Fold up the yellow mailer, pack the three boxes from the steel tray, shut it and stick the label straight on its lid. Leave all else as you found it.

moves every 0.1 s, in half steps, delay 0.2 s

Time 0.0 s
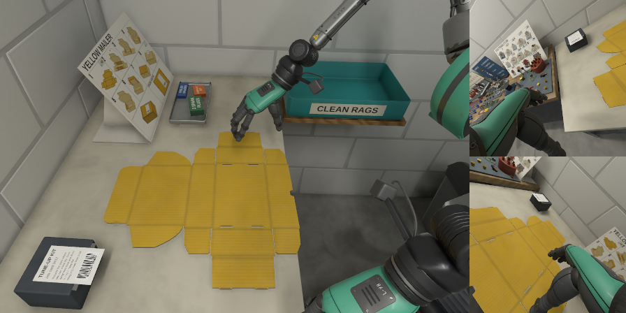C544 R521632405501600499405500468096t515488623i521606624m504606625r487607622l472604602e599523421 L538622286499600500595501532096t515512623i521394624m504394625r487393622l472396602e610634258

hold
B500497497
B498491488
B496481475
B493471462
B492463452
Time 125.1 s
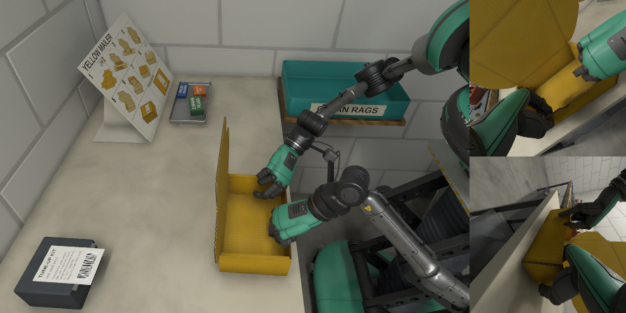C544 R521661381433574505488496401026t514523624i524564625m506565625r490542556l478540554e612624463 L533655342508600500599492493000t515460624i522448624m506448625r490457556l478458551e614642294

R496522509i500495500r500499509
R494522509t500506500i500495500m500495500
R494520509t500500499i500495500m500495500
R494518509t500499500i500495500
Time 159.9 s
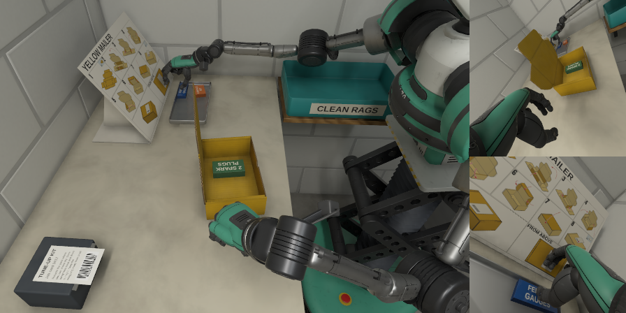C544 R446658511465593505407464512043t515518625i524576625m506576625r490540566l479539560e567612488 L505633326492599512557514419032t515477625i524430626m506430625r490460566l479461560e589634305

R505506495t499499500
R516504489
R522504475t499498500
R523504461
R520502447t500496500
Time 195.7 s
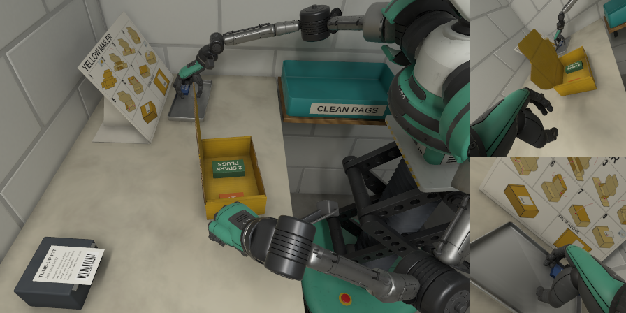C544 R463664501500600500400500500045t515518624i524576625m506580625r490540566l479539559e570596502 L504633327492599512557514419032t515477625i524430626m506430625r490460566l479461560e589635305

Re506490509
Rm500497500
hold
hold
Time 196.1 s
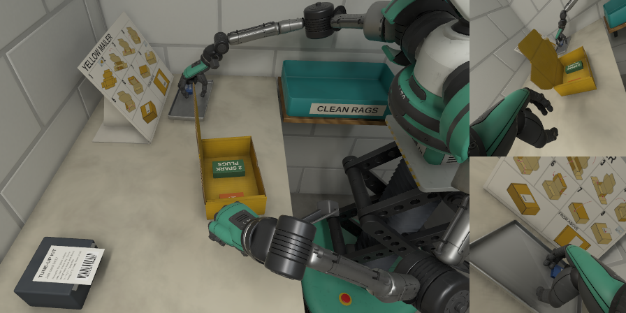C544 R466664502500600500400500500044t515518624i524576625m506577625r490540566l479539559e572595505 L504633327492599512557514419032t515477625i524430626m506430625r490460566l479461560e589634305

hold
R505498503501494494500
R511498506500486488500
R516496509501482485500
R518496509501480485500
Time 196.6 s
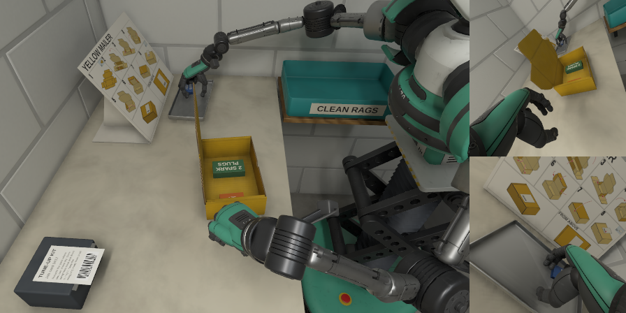C544 R467664502504600501400504496043t515518624i524576625m506576625r490540566l479539559e572595504 L504633327492599512557514419032t515477625i524430626m506430625r490460566l479461560e589634305

R518496509502482487500m500501500
R518496507501484494500
R511488504507484503500
R504478501513484514500
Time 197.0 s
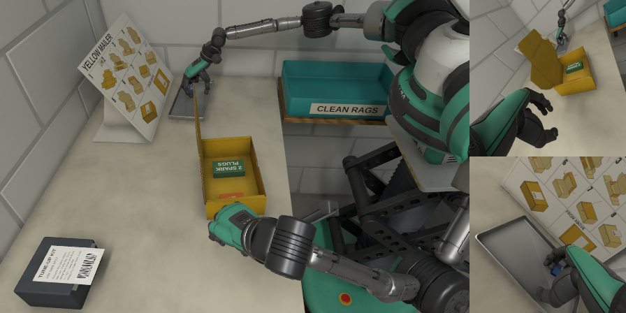C544 R471664504511599502402511485044t515518624i524576625m507576625r490540566l479539559e571595503 L504633327492599512557514419032t515477625i524430626m506430625r490460566l479461560e589634305

R487468505516482519500
R474466513514482522500
R474476513509488515500
hold
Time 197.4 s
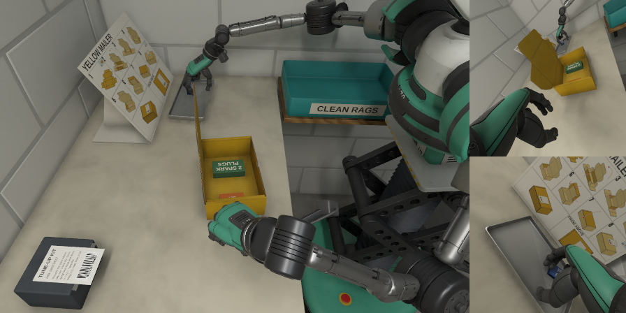C544 R470659505501599512404504474044t515518624i524576625m506577625r490540566l479539559e574593507 L505633327492599512557514419032t515477625i524430626m506430625r490460566l479461560e589634305

R498498500
hold
hold
hold
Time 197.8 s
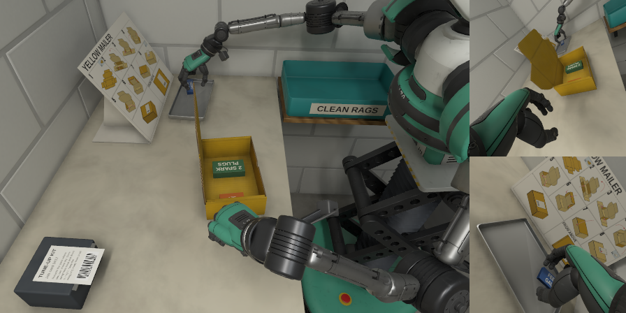C544 R467657506496599514404500471044t515518624i524576625m506577625r490540566l479539559e574593507 L504633327492599512557514419032t515477625i524430626m506430625r490460566l479461560e589634305

R487506515500498500500
R475512529500496500500
R475526529
R481536520
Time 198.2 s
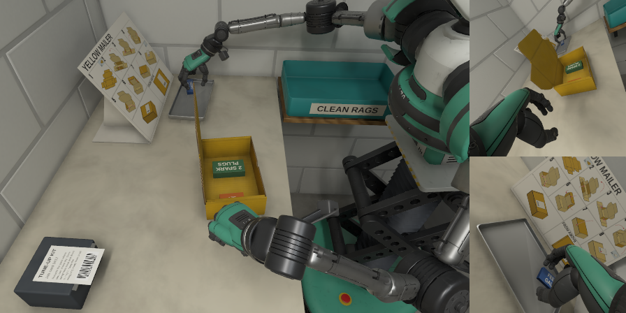C544 R466658508496599514405500470044t515518624i524576625m506577625r490540566l479539559e571594503 L505633327492599512557514419032t515477625i524430626m506430625r490460566l479461560e589634305

R492536510
R498526502500500502500
R500512502
Ri500501500
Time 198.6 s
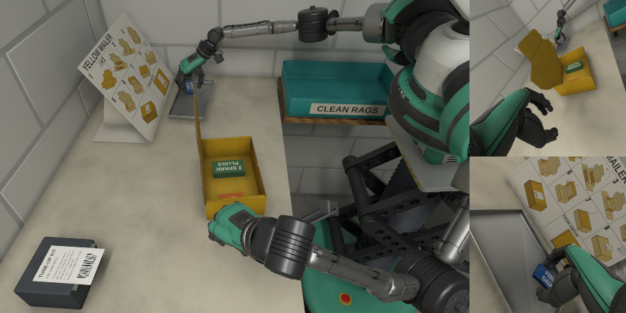C544 R462664512496599514405500469044t515518624i524576625m506577625r490540566l479539559e566597497 L504633327492599512557514419032t515477625i524430626m506430625r490460566l479461560e589634305

hold
hold
R502506500495500497500t500505501i500496501m500494500
R504506499491500494500t500510501i500490501m500489500
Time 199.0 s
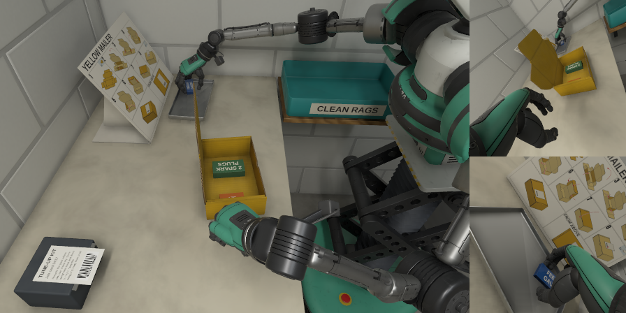C544 R462664512495599514405499469043t515518624i524575625m506577625r490540566l479539559e566598496 L505633326492599512557514419032t515477625i524430626m506430625r490460566l479461560e589634305

R504506497491500496500t500505500i500495500m500494500
Rt500506499i500495499m500497499r500500499
Rt500512497i500494498m500495498r500500497l500500497
Rt501519495i499490498m500491497l501500497
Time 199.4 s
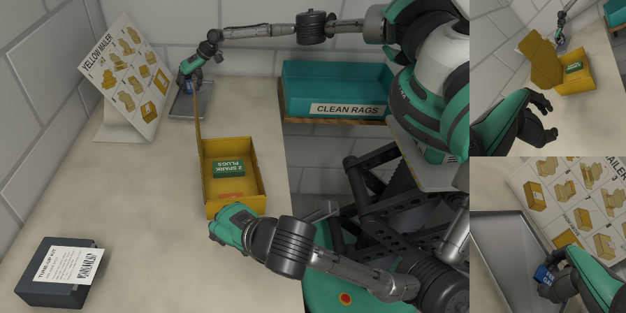C544 R462664511496600508405499469031t515524624i523570625m506569625r490540566l479539559e564598494 L504633326492599512557514419032t515477625i524430626m506430625r490460566l479461560e589634305

Rt501517496r500500497
Rt501515496r500500497l501501498
Rl501500498
Rr500500497l500500498
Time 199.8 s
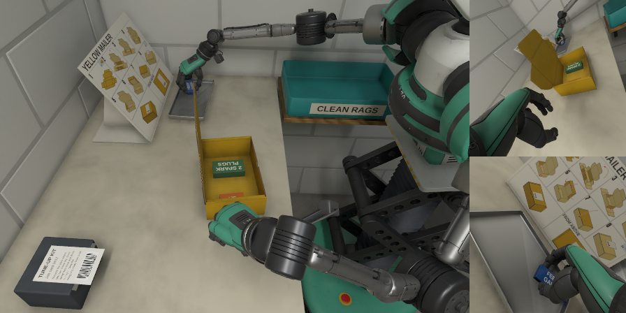C544 R462664511496600508405499469027t515527624i523569625m507568625r490540562l479540556e564598494 L504633326492599512557514419032t515477625i524430626m506430625r490460566l479461560e589634305

Rr500500497l500500498
hold
Rm499492497r500501497l500501498
R504496499
R505482495
R506452487t502515496r499501499l500501499
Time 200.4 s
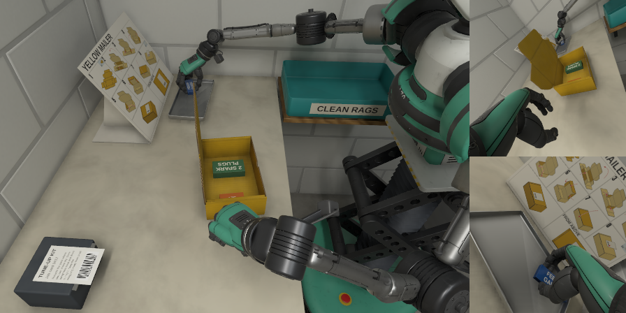C544 R462664511496600508405499469027t515527624i523569625m506568625r490540558l479540553e565598495 L504633327492599512557514419032t515477625i524430626m506430625r490460566l479461560e589634305

R507416472e530460551
R516402456500494500500e537452554
R529412439500488498500r500502499
R540438423500478498500
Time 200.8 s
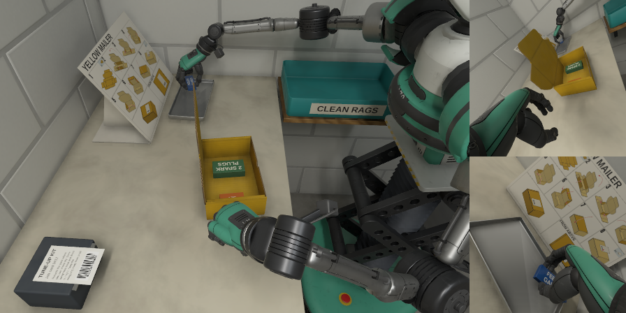C544 R463653508496600509405499469027t515527624i523569625m506568625r490541557l478541552e570591504 L504633327492599512557514419032t515477625i524430626m506430625r490460566l479461560e589634305

R547464409500470498500
R554484402500464500500
R556492399500464498500
R556492399498462498500
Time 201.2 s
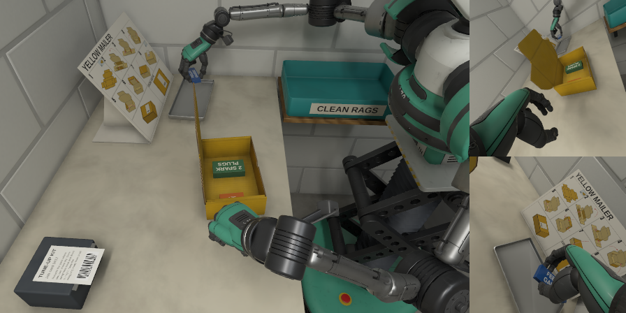C544 R472642492496600509411500454027t515527624i523569625m506568625r490543556l478542551e578588511 L504633327492599512557514419032t515477625i524430626m506430625r490460566l479461560e589634305

R555492397498462498500e512494510
R556494399498462500500
R556494399500462500500
R554492400500462498500
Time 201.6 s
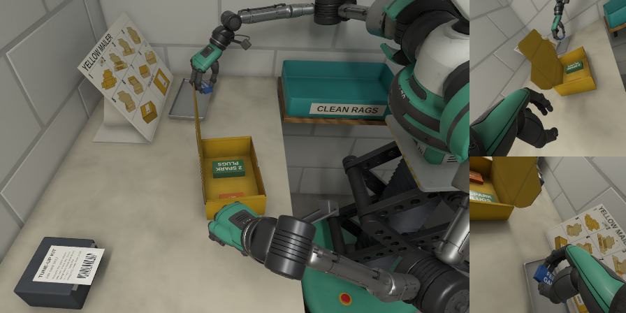C544 R483641472494600508426500433027t516527624i523569625m506568625r490543556l478542551e581587514 L504633327492599512557514419032t515477625i524430626m506430625r490460566l479461560e589634305

R554492400500462498500
R553492398498462498500
R551494398498462498500
R545494395498464500500e471500479
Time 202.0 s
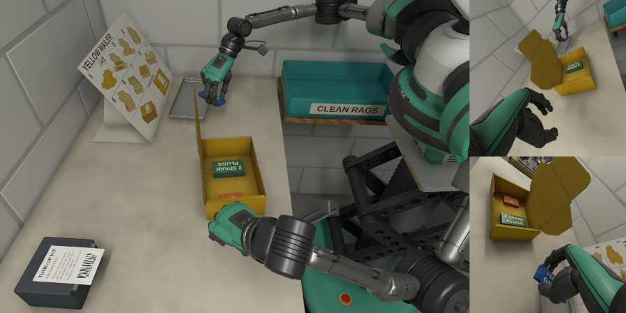C544 R494640452492600506445501416027t516527624i523569625m506568625r490543556l478542551e580589513 L504633327492599512557514419032t515477625i524430626m506430625r490460566l479461560e589634305

R534496391500464500500
R525496389500464500500
R519498386500462498500
R515500387500464498500
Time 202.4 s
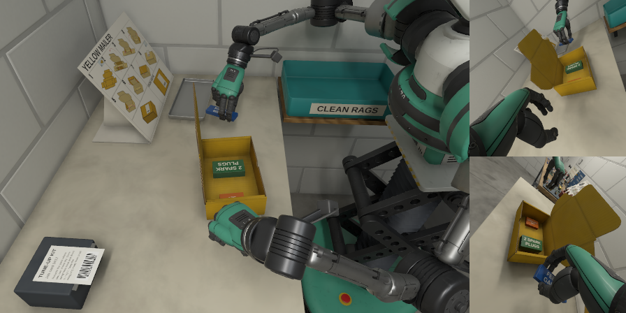C544 R502639431491600504468501405027t516527624i523569625m506568625r490543556l478542551e573590507 L504633327492599512557514419032t515477625i524430626m506430625r490460566l479461560e589634305

R513500387500464500500e443508430
R513500387498464500500e447504425
R512500386498464500500
R506512403498470500500
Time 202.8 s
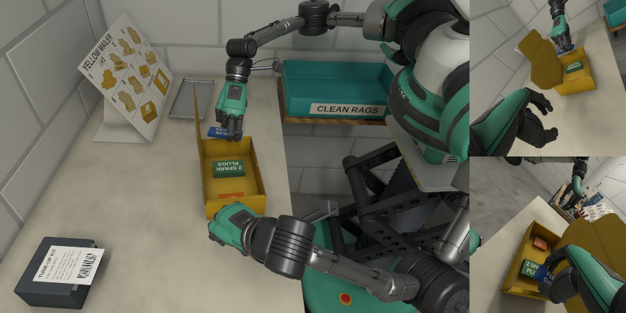C544 R505639406491600501496501400027t516527624i523569625m506568625r490543556l478542551e562591493 L504633327492599512557514419032t515477625i524430626m506430625r490460566l479461560e589634305

R497528433500480500500
R493532467500490500500
R496518489
Rt500515496l500500499
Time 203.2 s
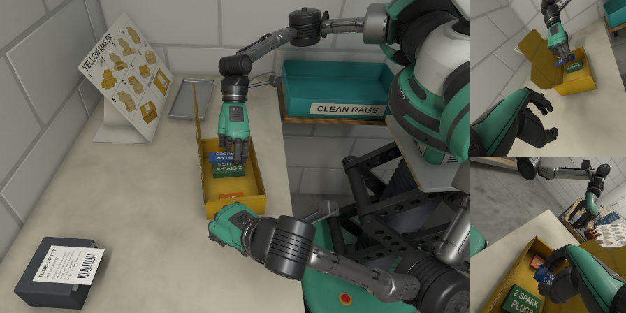C544 R506644391492600500512501401027t516527624i523569625m506568625r490543556l478542551e555594480 L504633326492599512557514419032t515477625i524430626m506430625r490460566l479461560e589634305

hold
hold
R504518497
R505538495
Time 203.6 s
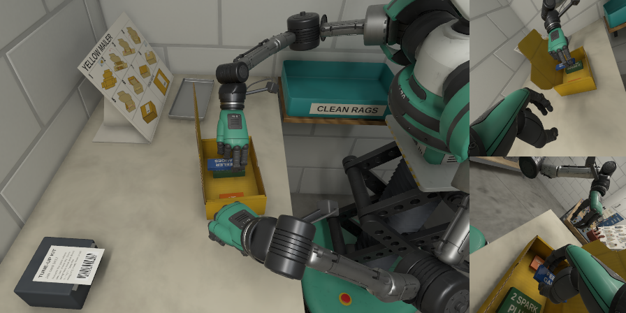C544 R505644391492600499512500401027t515527624i523569625m506568625r490543556l478542551e555595479 L504633327492599512557514419032t515477625i524430626m506430625r490460566l479461560e589634305

R505552495
R504550497
R504550497e503516495
R502550500500500502500
